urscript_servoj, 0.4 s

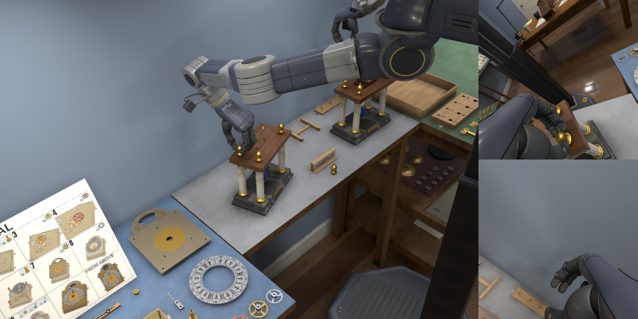R joints 75 85 -106 120 42 -62 70, 444 -282 1133, 0 0 -100, 98 -18 0, 28, tips 15 25 125, 24 68 125, 6 68 125, -10 40 66, -21 39 59. L joints 28 76 -105 42 106 -104 -157, 484 265 1036, 0 -1 -100, 99 13 0, 12, tips 15 -34 124, 24 -61 125, 6 -61 125, -10 -43 57, -22 -42 51. Torso joints 795. Base. Camera -210 1108 1889, 49 -60 -63, -80 -59 -7
servoj([1.3076, 1.4824, -1.8485, 2.0984, 0.7283, -1.0842, 1.2219]) # right
rq_move(182) # right
set_thumb([0.015, 0.025, 0.125]) # right
set_index([0.024, 0.068, 0.125]) # right
set_middle([0.006, 0.068, 0.125]) # right
set_ring([-0.010, 0.040, 0.066]) # right
set_little([-0.021, 0.039, 0.059]) # right
servoj([0.4864, 1.3313, -1.8315, 0.7398, 1.8523, -1.8093, -2.7466]) # left
rq_move(223) # left
set_thumb([0.015, -0.034, 0.124]) # left
set_index([0.024, -0.061, 0.125]) # left
set_middle([0.006, -0.061, 0.125]) # left
set_ring([-0.010, -0.043, 0.057]) # left
set_little([-0.022, -0.042, 0.051]) # left
set_torso([0.795])
set_base([0.000, 0.000, 0.0000])

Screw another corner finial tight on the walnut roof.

servoj([1.3071, 1.4809, -1.8503, 2.0973, 0.7260, -1.0833, 1.2224]) # right
rq_move(181) # right
set_thumb([0.015, 0.026, 0.125]) # right
servoj([0.4837, 1.3326, -1.8366, 0.7304, 1.8658, -1.8069, -2.7324]) # left
rq_move(230) # left
set_thumb([0.015, -0.035, 0.124]) # left
set_index([0.023, -0.059, 0.125]) # left
set_middle([0.006, -0.060, 0.125]) # left
set_ring([-0.010, -0.042, 0.058]) # left
set_little([-0.021, -0.041, 0.053]) # left
